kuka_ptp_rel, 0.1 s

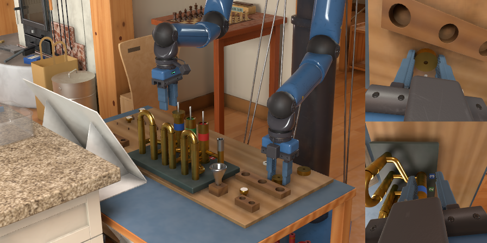R joints -18 21 83 0 -104 97, 534 -63 172, 0 0 -100, -98 -19 0, 35. L joints 17 7 75 0 -82 -9, 453 327 26, 0 0 -100, 14 -99 0, 39. Torso joints 750. Base. Camera 1667 1336 829, -60 -71 -37, -75 66 -3

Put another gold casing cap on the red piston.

R: PTP_REL {A1 1.78, A2 -1.38, A3 -0.33, A4 0.05, A5 1.65, A6 -12.72}
L: GRIP(29.1)
